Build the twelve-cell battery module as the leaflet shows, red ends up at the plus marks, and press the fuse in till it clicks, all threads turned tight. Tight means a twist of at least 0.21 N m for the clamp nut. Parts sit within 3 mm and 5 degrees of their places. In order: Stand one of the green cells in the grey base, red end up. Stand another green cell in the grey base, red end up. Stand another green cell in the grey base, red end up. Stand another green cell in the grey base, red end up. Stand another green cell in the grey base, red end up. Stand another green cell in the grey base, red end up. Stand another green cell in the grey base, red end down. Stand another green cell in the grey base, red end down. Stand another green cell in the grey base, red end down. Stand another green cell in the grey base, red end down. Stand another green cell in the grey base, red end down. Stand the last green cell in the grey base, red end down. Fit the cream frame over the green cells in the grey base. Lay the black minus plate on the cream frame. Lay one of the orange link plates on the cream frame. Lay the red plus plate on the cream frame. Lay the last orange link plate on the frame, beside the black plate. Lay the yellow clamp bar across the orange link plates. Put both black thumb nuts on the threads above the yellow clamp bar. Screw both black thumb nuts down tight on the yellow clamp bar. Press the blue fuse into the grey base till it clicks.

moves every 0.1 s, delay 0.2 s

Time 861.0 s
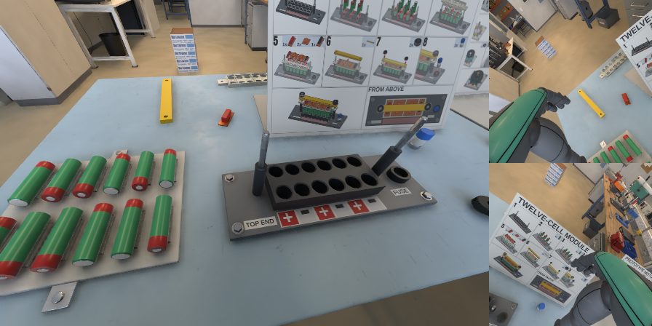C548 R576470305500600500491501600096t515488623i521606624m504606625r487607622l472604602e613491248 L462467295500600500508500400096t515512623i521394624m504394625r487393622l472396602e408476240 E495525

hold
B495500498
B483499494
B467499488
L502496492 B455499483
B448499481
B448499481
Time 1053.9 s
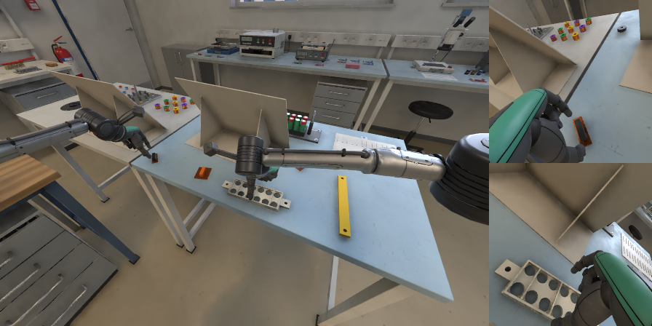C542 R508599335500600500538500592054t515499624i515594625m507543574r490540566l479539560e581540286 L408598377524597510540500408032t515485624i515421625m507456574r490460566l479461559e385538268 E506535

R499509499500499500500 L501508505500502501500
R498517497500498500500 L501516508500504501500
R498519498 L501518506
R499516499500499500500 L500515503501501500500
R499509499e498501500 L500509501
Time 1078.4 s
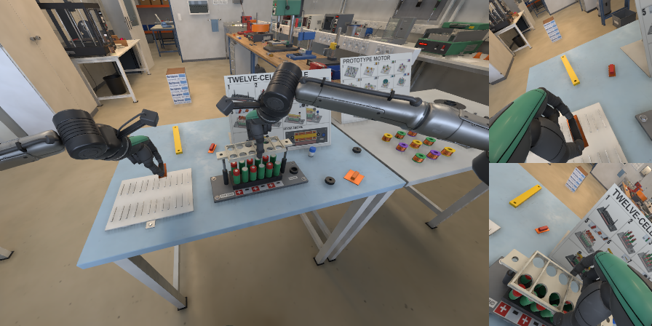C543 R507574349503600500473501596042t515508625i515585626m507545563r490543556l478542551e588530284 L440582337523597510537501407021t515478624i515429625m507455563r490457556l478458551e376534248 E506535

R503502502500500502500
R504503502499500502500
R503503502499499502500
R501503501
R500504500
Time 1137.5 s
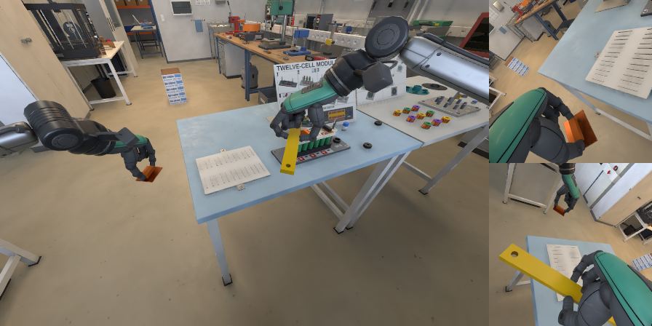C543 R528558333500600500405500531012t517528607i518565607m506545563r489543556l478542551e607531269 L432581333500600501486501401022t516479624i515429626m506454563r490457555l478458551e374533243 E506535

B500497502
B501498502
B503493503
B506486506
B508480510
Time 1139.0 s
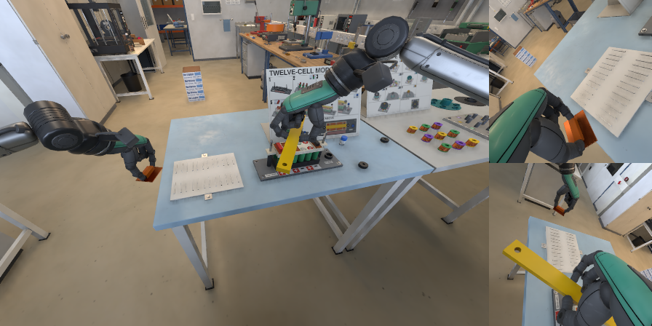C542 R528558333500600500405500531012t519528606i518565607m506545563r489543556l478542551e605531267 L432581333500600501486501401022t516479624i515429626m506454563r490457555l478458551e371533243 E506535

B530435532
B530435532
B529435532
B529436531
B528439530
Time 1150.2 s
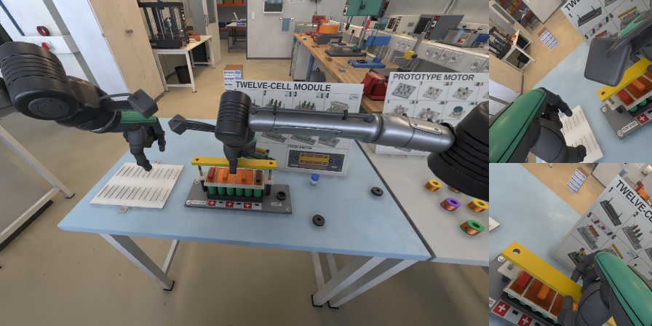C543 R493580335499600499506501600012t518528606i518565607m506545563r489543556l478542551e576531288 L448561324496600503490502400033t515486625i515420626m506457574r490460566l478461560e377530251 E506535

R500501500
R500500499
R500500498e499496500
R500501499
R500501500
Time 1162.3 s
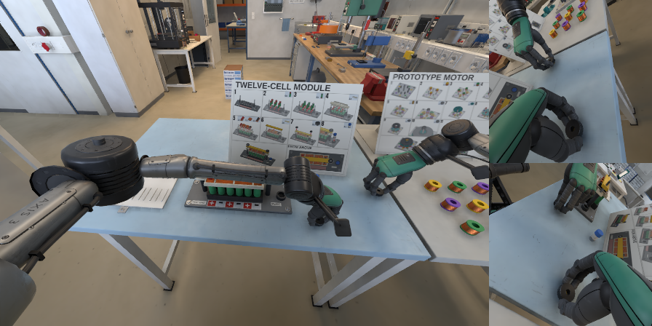C543 R604607335501600500400501507022t515527624i524564625m506564625r490540561l479540555e617545256 L550606310500600500409500459022t515473624i524436625m506436625r490460560l479460554e443548299 E506535

R480474499 L479476499500494500500e481486501
R466475499 L465479497500489501500r499499499l500499499e469486498
R456479499r500501499l500501499 L455483497500487500500e461490494
R452481499 L451486498500486500500
R451484499500500500500 L450488499500484501500r500498499l500499500
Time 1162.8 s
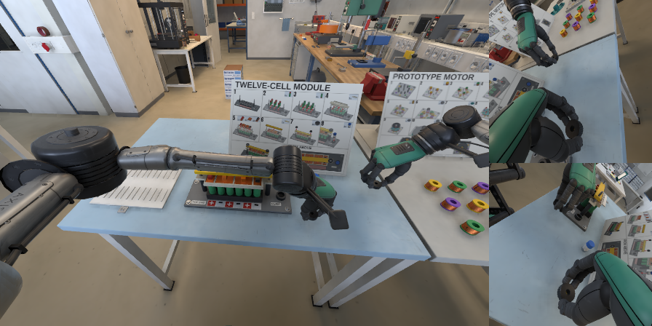C543 R595597335501600500400501507022t515527624i524564625m506564625r490541557l479540552e619542254 L541597309500600500413501451022t515473624i524436625m506436625r490459557l479460552e434543299 E506535

R451484499e497494507 L452487502500483501500
R451483499e495494510 L454487505499483501500
R452483499500500500500e493495512 L455487508499482501500
R452483499e491496514 L458487510500482501500
R452484499e490495515 L460486512500482501500
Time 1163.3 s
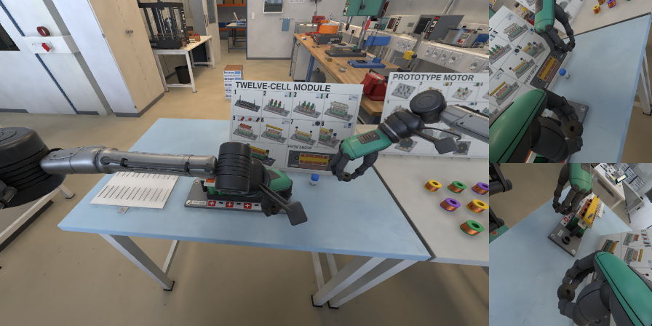C543 R569588334502600500400502507022t515527624i524564625m506564625r490542556l478541551e618539257 L516590309501600501431501428022t515473624i524436625m506436625r490457556l478458551e412540292 E506535

R451484499e488494517 L461486513500482500500
R452484499 L462487513500482500500
R452483499 L462486513500482501500
R452483499 L463486514500482501500e483490484
R453484499 L466486516499483501500
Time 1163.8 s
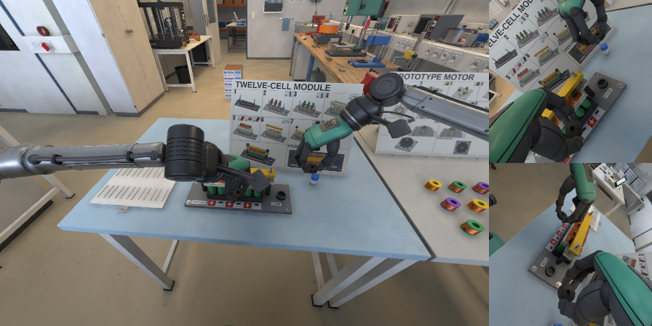C543 R543579334502600500400502507021t515527624i524563625m506564625r490542556l478541551e611536265 L494583315501600501459501409022t515473624i524436625m506436625r490457556l478458551e397536282 E506535

R457486499 L469486519500483501500
R468495500500500500500 L473487522500482500500
R481504500e490497508 L477486525500482500500
R492505500e496498503 L481487526500483501500
L485488525500485501500
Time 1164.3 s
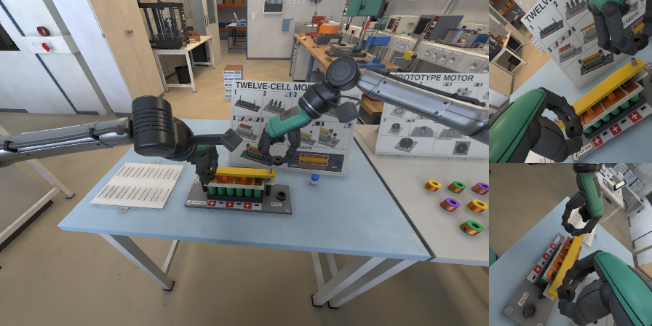C542 R519572333502600500400503507021t515527624i524563625m506564625r490542556l478541551e601534276 L476575325500600501491501400022t515473624i524436625m506436625r490457556l478458551e391533275 E506535

L490496519500489501500
L493504511500493501500
L496506505501496500500
hold
hold
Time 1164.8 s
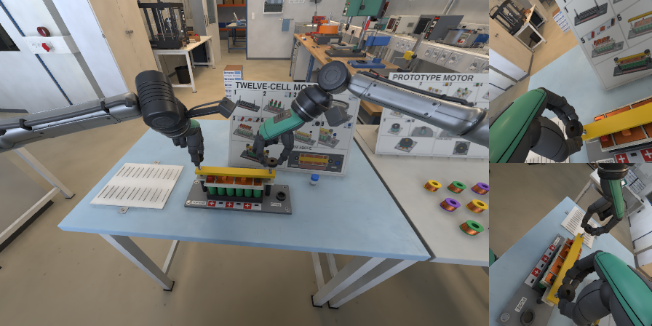C542 R517574333502600500400502507021t515527624i524563625m506564625r490542556l478541551e600533276 L468572336499600500516500401022t515473624i524436625m506436625r490457556l478458551e393532278 E506535

hold
hold
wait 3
R500502500499500501500 L500503500
R499504500497500502500 L499507500499500499500
R499506500 L499508500
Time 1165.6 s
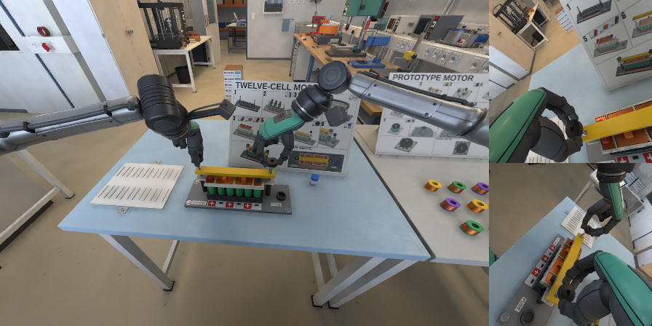C542 R517574333502600500400502507021t515527624i524563625m506564625r490542556l478541551e600533276 L468573337500600501517501401022t515473624i524436625m506436625r490457556l478458551e393532278 E506535

R499507500 L500508500500500499500
R500510499499500500500 L500509500
R500512499499502500500 L500510499500502500500
R500508500500514500500t501512498i499495499m500493498r499501499 L500506500500514500500
R500502500501527500500 L500501500500528500500
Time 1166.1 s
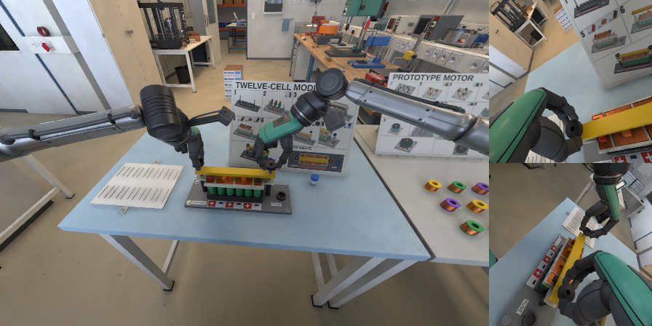C542 R517577333500600496400501507021t515527624i524563625m506564625r490542556l478541551e599536277 L468577337501600500517500401022t515473624i524436625m506436625r490457556l478458551e392534277 E506535

R500500500501534501500t501513497e516488487 L500500500500534500500e483498480
R500501500500535501500t501514496i498493498m500492497 L500500500500535499500
R500501500500535501500i498494498 L500500500500535499500
R500501500500535501500 L500500500500535499500
R500501500500535501500 L500500500500535500500
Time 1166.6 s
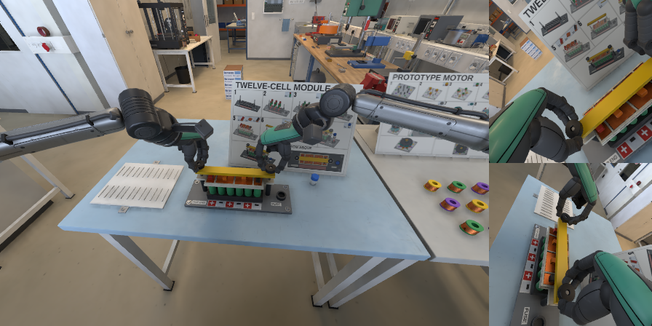C542 R517579333499600497414500551021t515527624i524563625m506564625r489543556l478541551e606532272 L468579337501600500470500404022t515473624i524436625m506436625r490457556l478458551e386534270 E506535

R500500501500532501500e496491503 L501500500500533500500
R500500501500520500500 L501500500500521499500
R500500501500508500500
hold
R500500500
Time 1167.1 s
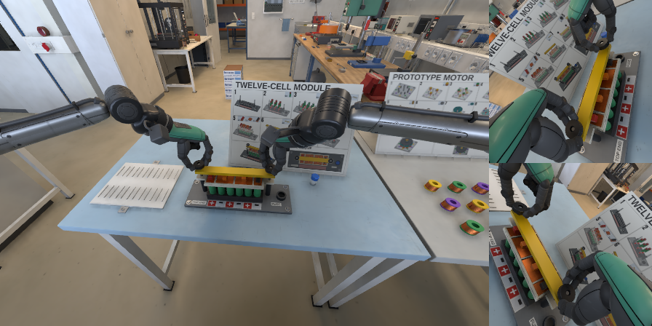C542 R517579333496600499454499589022t515527624i523563625m506564625r489543556l478541551e606528271 L468579337501600499424500436022t515473624i523436625m506436625r490457556l478458551e385535267 E506535

Rt501511498i499496499m500495499 Lt501489497i500505499m500505498
Rt500504499i500499499m500498499 Lt500496499i500501499m500502499
Rt500499500i500501500m500501500 Lt500501500i500499500m500499500
Rt500499500i500501500 Lt500501500i500498500m500499500
Rt500498500i500502500m500502500 Lt500501500i500498500m500498500
Rt500498500i500503500m500502500 Lt500502500i500497500m500497500
Rt500495500i500507500m500506500r500499501l500499501 Lt500505500i500494500m500493500r500501501l500501501
Rt500490500i500512500m500511500r500499502l500499504 Lt500510500i500489500m500489500r500500503l500501504
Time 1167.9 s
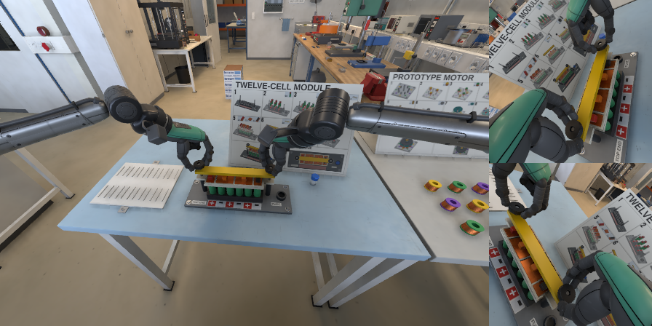C543 R517579333496600499456499590026t515524624i524565625m506566625r489543556l478541551e606528271 L468579337501600499423500436027t515475624i524434625m506434625r490457556l478458551e385535267 E506535

Rt500486500i500516500m500516500r500498506l500499503 Lt500514500i500485500m500485500r500501504l500501503
Rt500490500m500512500r500499504l501499506 Lt500510500r500503504l501501505
Rr501498504l501499504 Lr500502505l501501504
Rr501498503l501499504 Lr500501505l501501504
Rr500499503
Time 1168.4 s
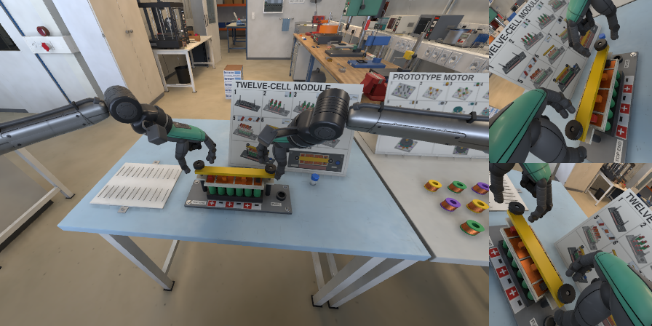C543 R517579333496600499456499590057t515511625i524582625m506583625r490541561l478540556e606528271 L468579337501600499423500436057t515489625i524418625m506418625r490460561l478460556e385535267 E506535

Lr500500502l500500502
R500500500500499500500 L500499500l500500501
R498499502501497499500r500501501 L503499503502498499500r500500501
R497499504502495499500r500501501 L507498506503496498500
R496499505504493499500r500501501 L508497507504495497500
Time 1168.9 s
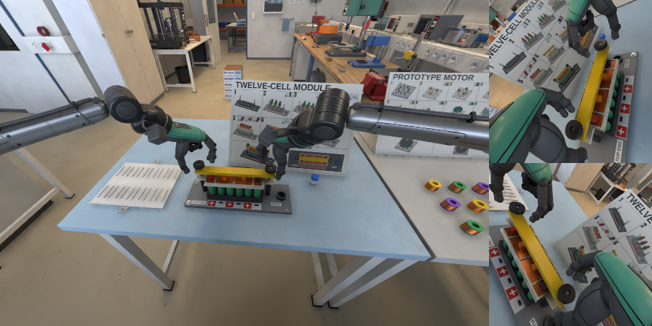C543 R517579334496600499455499589059t515510624i524583625m506583625r490539564l479539559e606528271 L468579337501600499423500436058t515490624i524417625m506417625r490460565l479461560e385535267 E506535

R496499506505491499500r500500501 L507497508504495498500
R497499506504492499500r500500501 L504498510
R497499504503495500500 L501499513
R492500503502497500500 L502500515t499494500e506497508
R488500503t500502500 L506500514t499491500
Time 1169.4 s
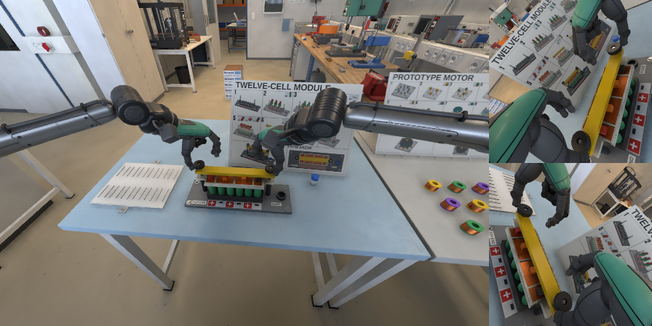C542 R515579337498600506443494582059t515509624i524583625m506583625r490540566l479539559e605528272 L471578342504600505428506431064t516496624i524417625m506417625r490460566l479461560e386535269 E506535

R486500505t501505500 L510500511t500488500
R488500507t501508500 L513500507500500499500t503487500
R492500511t501512500 L514499501t506488500
R497500514t498513500 L514500496t508492500
R503500514t495514500 L511500491t508496501
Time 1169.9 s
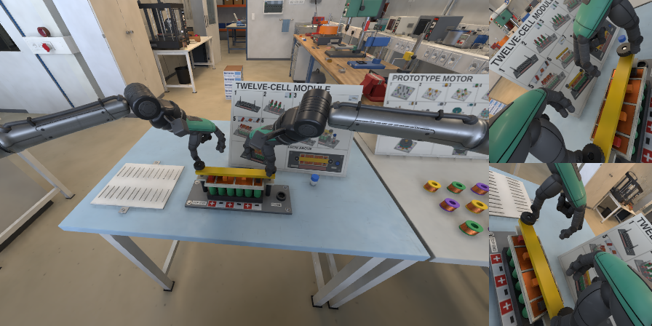C542 R509579339498600506442494581066t518502624i524583625m506583625r490540566l479539559e601529276 L475578347504600505428506431057t510489624i524417625m506417625r490460566l479461560e390535274 E506535

R508500513500500500500t492510500 L507501488t507501501
R512500509t491504500 L501500487t503504501
R514501504t492498500 L496500488t501506500
R513500499t496496500 L492499490t499507500
R511500494t498493500 L488500493t497509500
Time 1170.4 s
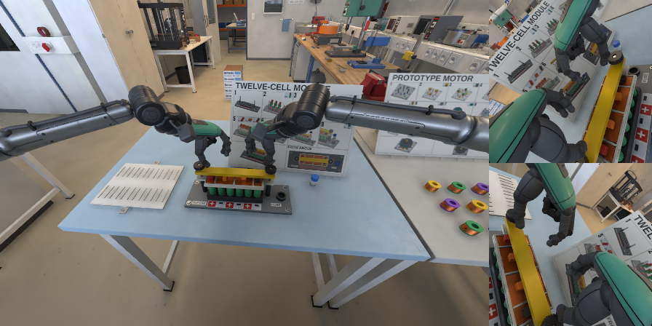C542 R511579344498600506442494581049t514519624i524583625m506583625r490540566l479539559e599529277 L478578342505600505428507431050t519482624i524417625m506417625r490460566l479461560e390535274 E506535

R507499490t501493500 L486500499t495511500
R503500487t503493500e507496494 L485500505t493511500
R497500487t505494500 L488500510t491509500
R493500489t506496501 L491501514t489504500
R488500493t508497501 L497500515t488498500
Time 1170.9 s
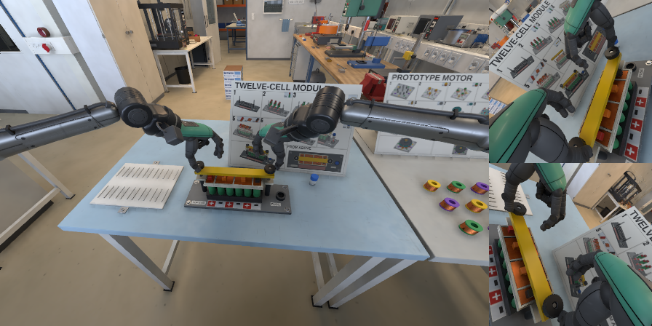C542 R516579340498600507442493581057t510512624i524583625m506583625r490540566l479539559e603529273 L473578341505600505428507430062t523494624i524417625m506417625r490460566l479461560e386535270 E506535

R486500497t508500501 L503500514t490493500
R486500501t508504501 L509500511t494490500
R488500506t506508500 L512500507t498489500e508497510
R491500511t503510500 L513500501t503490500
R496499514t501511500 L512500496t506492501
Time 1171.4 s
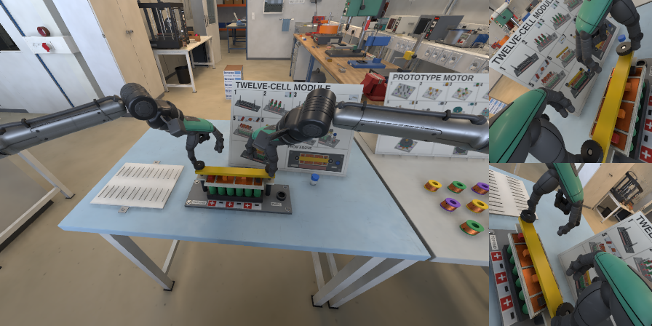C542 R510579338498600506442494581067t518502624i524583625m506583625r490540566l479539559e602528275 L474578347504600505428506431063t507494624i524417625m506417625r490460566l479461560e389536273 E506535

R502499514t497511500 L511500491t508494501
R507499512t494509500 L508500488t509498501
R512500509 L503501486t510503501
R514500505t491500500 L497501486t509507501
R514500499t490495500 L491501489t507510501
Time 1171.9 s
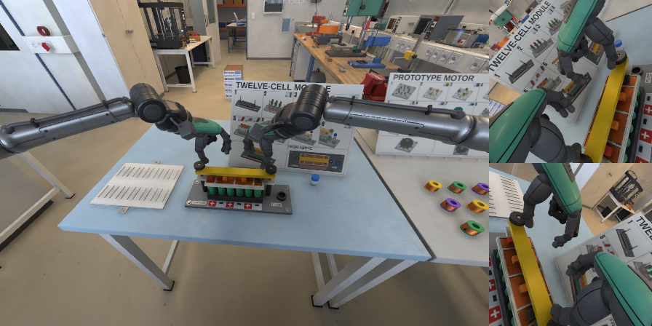C543 R510579343498600506442494581051t523517624i524583625m506583625r490540566l479539559e599529277 L479578343505600505428507431049t511480624i524417625m506417625r490460566l479461560e391535274 E506535

R513501494t491492500 L487501493t503512501
R509501490t494489500 L486501499t499513500
R504501487t498487501 L486501504t495512500
R498501487t502489501e503496497 L488500509t493509499
R493500490t504493500 L491500513t491504500
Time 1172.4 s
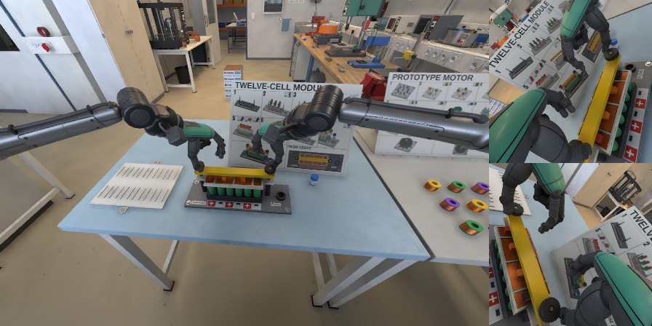C542 R515579342498600506442494581054t509514624i524583625m506583625r490540566l479539559e603529274 L474578340505600505428507431058t525489625i524417625m506417625r490460566l479461560e387535270 E506535

R489500493t506497500 L497500515t490499500
R487500497t505500500 L503500514t489494500
R487500502t507504501 L509499511t491490500
R489500507t506507501 L512499507t496488500
R492500511t504510501 L514499502t501487500
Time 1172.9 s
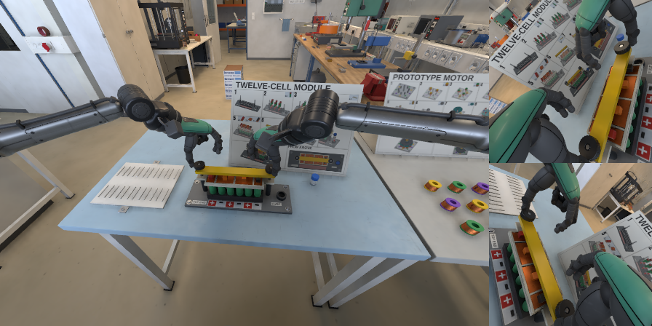C542 R511579337498600506442494581067t512501624i524583625m506583625r490540566l479539559e603528274 L472578346504600504428506431069t512500624i524417625m506417625r490460566l479461560e388536272 E506535

R496500514t501512500 L513500497t505488501
R502500514t498513500 L511500492t508491501
R508499513t495511500 L508501488t510496501e498496498
R513499510t492507500 L503501486t510501501
R515500505t490501500 L497501486t509506501
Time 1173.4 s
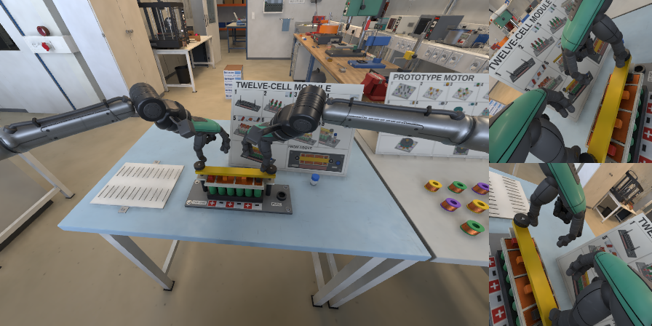C543 R508579342498600506442494581056t523512624i524583625m506583625r490540566l479539559e599529277 L478578345505600505428507431051t508482623i524417625m506417625r490460566l479461560e391536275 E506535

R515501499t491497500 L492501489t507509501
R513501494t493492500 L488501493t504511501
R509501490t496490500 L486501498t499513500
R505501488t499488500 L485501504t495513500
R498501487t502488500 L488500509t493511500
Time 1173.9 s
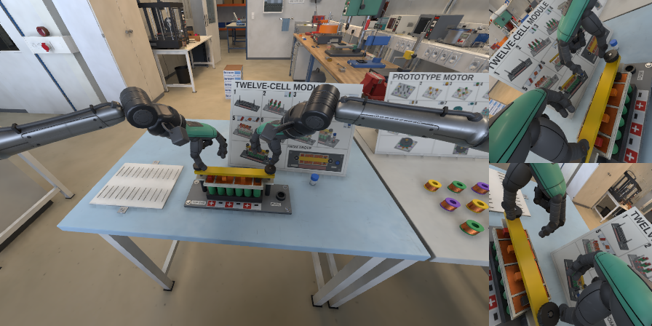C543 R514579343498600507442493581048t511520624i524583625m506583625r490540566l479539559e602529275 L475578340505600505428507431051t523483624i524417625m506417625r490460566l479461560e387535271 E506535

R494501488t504489501e501497499 L491500513t492507500
R489501492t507493501e496496503 L496500515t491501500
R487500497t508498501 L502500514t489494500
R487500503t506502500 L508500512t488490500
R489501507t506506501 L513500508t492487500
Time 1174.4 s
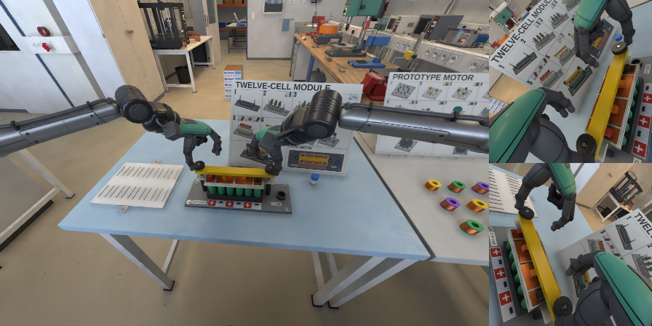C542 R513579338498600507442494581066t512502624i524583625m506583625r490540566l479539559e604528273 L472578344504600504428506430071t520502624i524417625m506417625r490460566l479461560e387535271 E506535

R493500511t504509501 L515500502t498487500
R497499513t501510500 L514499497t504488500
R503499514t497512500 L511499492t507490500
R508500513t494511500 L508500488t510495501
R513500510 L502501486t510500501
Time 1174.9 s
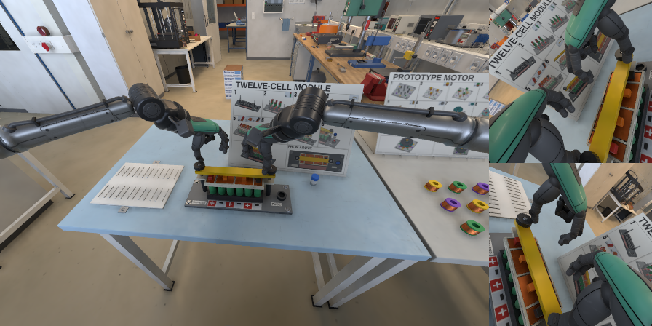C543 R508580341498600506442494581063t523506624i524583625m506583625r490540566l479539559e599528277 L477578346504600505428507431055t505486623i524417625m506417625r490460566l479461560e391535275 E506535

R515501505t490502500 L497501487t510505502
R515501500t490497500 L492501489t508509502
R514501494t491493500 L488501492t504512501
R510501489t495490500 L486501498t500514501
R504501487t498488500 L486501503t496514500
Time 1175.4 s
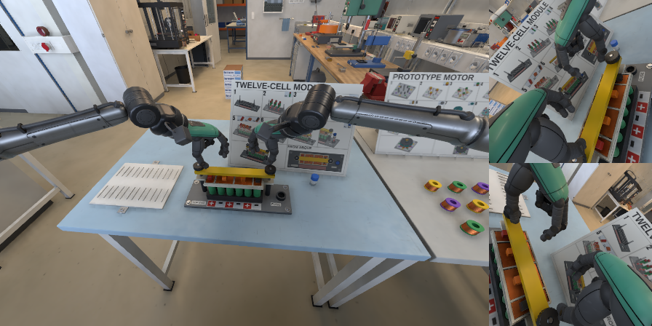C543 R513579344498600506442494581048t514520624i524583625m506583625r490540566l479539559e600529275 L476578340505600505428507431048t521479624i524417625m506417625r490460566l479461560e388535272 E506535

R498501487t502489500e503497497 L490500504t493512500
R495500490t504493500e502496498 L494500503t492508500
R495500494t506496500 Lt490503500
Rt508499501 Lt490499500
Rt508502501 Lt492496500
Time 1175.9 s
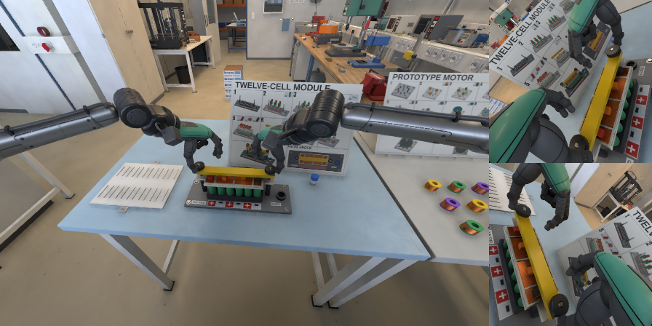C542 R514580338498600506442494581062t508506623i524583625m506583625r490540566l479539559e604529273 L472579340505600505428507431066t521497624i524417625m506417625r490460566l479461560e386535269 E506535

Rt505504501 Lt495494500
Rt504505501 Lt497493500
Rt503506500 Lt499492500
Rt502507500 Lt500491500
R496500500t502508500 L499500504t500490500
R491500499t502508500 L497500509t501490500
R487500500t502509500 L498500513t501489500
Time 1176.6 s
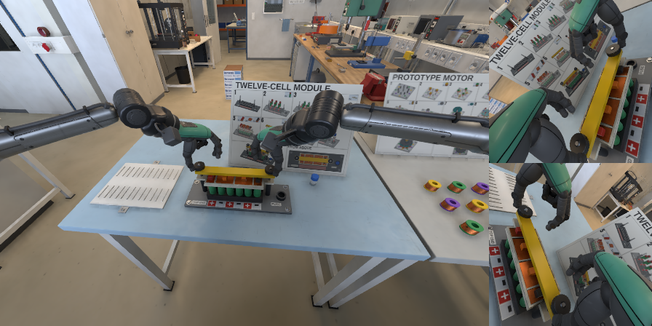C542 R514580338498600506442494581063t516505624i524583625m506583625r490540566l479539559e604529273 L472579341504600505428506431064t512496624i524417625m506417625r490460566l479461560e386535269 E506535

R487500505t502511500 L502500515t501487500
R490500510t501512500 L508500513t502487499
R495500514 L513500509t504488499
R501500514t497509500 L515500503e507497509
R506500513t495505500 L515500498t506495500
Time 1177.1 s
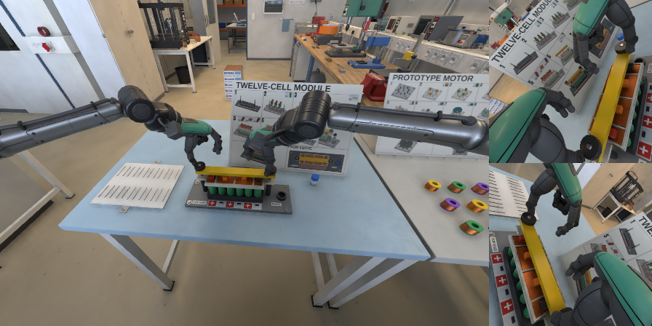C542 R509580339498600506442494581059t520509624i524583625m506583625r490540566l479539559e601529276 L472579346505600505428507431058t510490624i524417625m506417625r490460566l479461560e389536272 E506535

R510500510t494501500 L513499498t504500501
R512500506t495497500 L512499504t503503501
R513500501t495494500 L501499509t499507501
R513501496t497492500 L485500510t498507501
R510501492t498491500e511497491 L474500502t498505500
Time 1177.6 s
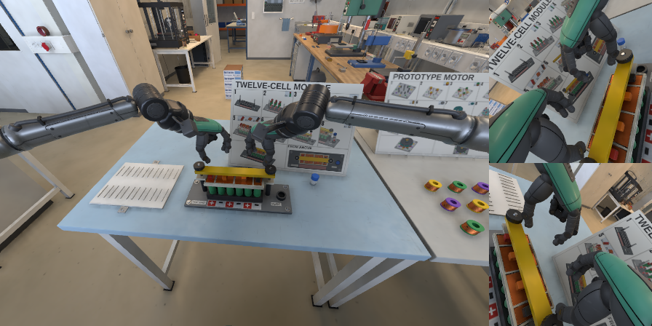C543 R511579344498600506442494581049t516520624i524583625m506583625r490540566l479539559e600529276 L479579347504600505428507431051t517483624i524417625m506417625r490460566l479461560e392535277 E506535

R505500487t500489500 L473499488
R501500485t502489500 L482499476
R496500486t504490500 L496499470t500501500
R496500486t506494500 L502499474499500502500t500494500i500506500m500505500
R501499487t508497501 L498498484496500504500t500499500
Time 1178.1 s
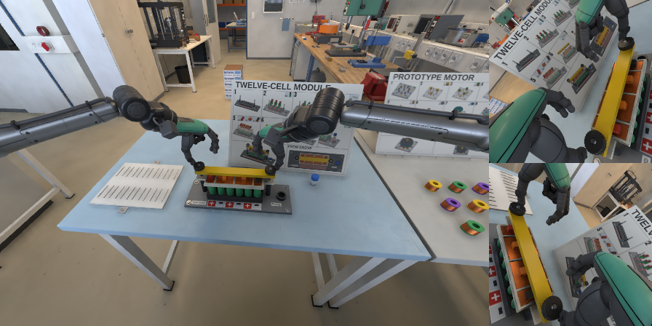C543 R516580340498600507442494581057t509511624i524583625m506583625r490540566l479539559e604529273 L469579345505600505428507431058t515489624i524417625m506417625r490460566l479461560e386535269 E506535

R506498489498500499500t504501501i500495500m500495500 L496497493495491504500m500505500
R507497490495500497500t501502500 L498498498497474502500t500498500i500501500m500501500
R505498493495490496500t499501500i500495500m500495500 L500499499499463501500t500492499i500502500m500502499r500500499l500500499e506495508
R502499496497472497500t499503500i500499500m500499500 L500499499500461501500t500495500m500502500r500500501l501500500
R501499499498459498500i500499500m500499500 L500500500500462500500t500497500i500502500m500503500r499500500l501500500
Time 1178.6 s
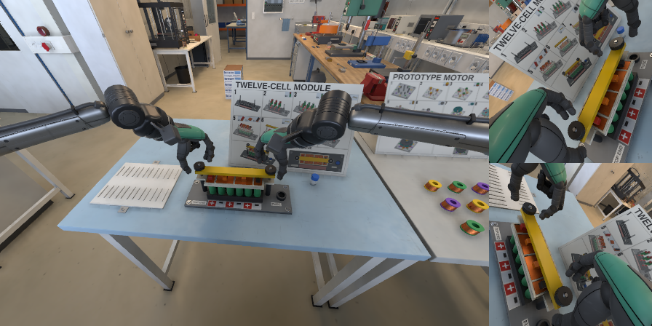C543 R517579334500600503442497581059t516506624i524579625m506580625r490540566l479539559e606528271 L468578337500600500442500419051t515488624i524422625m506422625r490460566l479461560e385534267 E506535

R501500501499455499500t500507500i500498500m500498500 L501501501500462500500t500501500m500500501r500500501
R500500502499454500500 L501500501500461501500m501500500e520497525
R500500501499452500500t500506500 L501500500500460501500m500499500
R500500500499450500500t500505500 L500500500500459501500i500499500
R500500500499449500500i500498500m500498500e463506524 L500499500500458501500
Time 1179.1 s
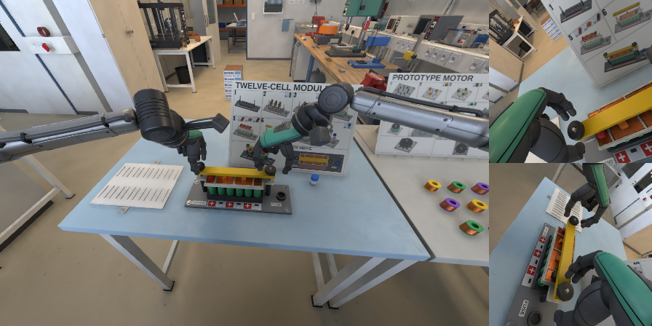C542 R518579333503600501403503524050t515512624i524577625m506577625r490540566l479539559e603533274 L468578337500600500510500401044t515483624i524424625m506424626r490460566l479461560e392533276 E506535

R500501501499449499500t500508499i500495500m500495499r500500498l500500499 L500500500500462501500m500501500e530495523
R500501501499450499500t500502500i500499500m500499500r500501500l500500501 L500500500500477501500
R500500500499450499500i500502500m500502500r500500501
R499500499500450498500r500500501e449492516
R499500499500454498500
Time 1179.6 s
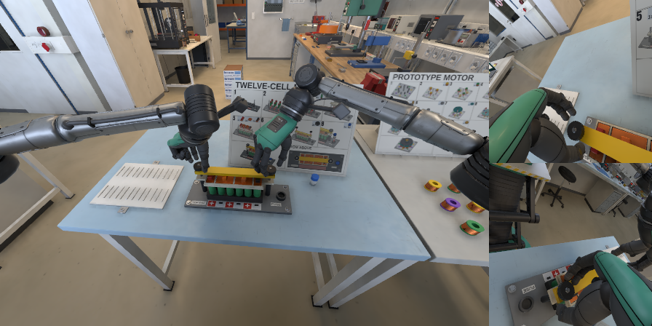C543 R517579333501600501423501436038t515520624i524573625m506573625r490540565l478539559e583536285 L468578337500600501569501428044t515483624i524424625m506424625r490460566l479461560e405532288 E506535

R500499500500472498500t500499500e472491505
hold
hold
R501500500500500499500
R500500500
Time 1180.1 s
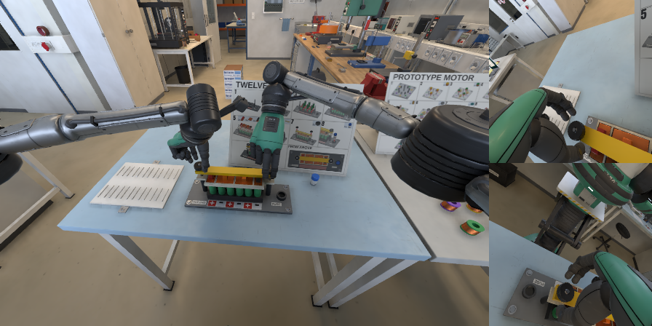C543 R517579333501600501475501403043t515518624i524576625m506576625r490540566l478539560e566533290 L468578337499600500569500428044t515483624i524424625m506424625r490460566l479461560e406532288 E506535

hold
hold
hold
R499501499 L501501499e500496500
R498502499t500503500i500498500m500497500 L500503499t500498500i500502500m500503500e498495499
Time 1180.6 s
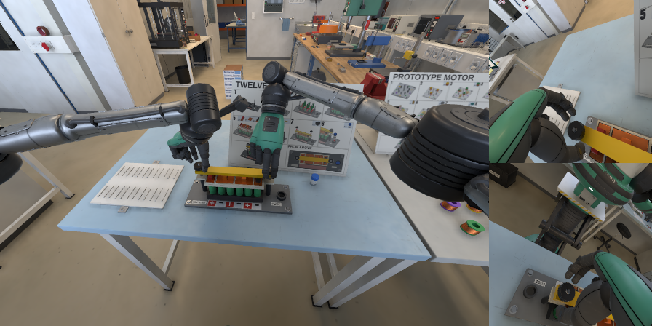C543 R517579333502600501475501403044t515518624i524576625m506576625r490540566l478539560e565533290 L468578337499600500569501428044t515483624i524424625m506424625r490460566l479461560e406532288 E506535

R498502499t500505500i500495500m500495500 L500502499t500496500i500504500m500505500e498497499
Rt500505500 Li500504500m500505500
Rt500504500i500495500m500495500 Lt500496500i500504500m500505500
Rt500504500i500495500m500495500 Li500504500m500505500
Rt500504500m500495500 Lt500497500i500504500m500505500
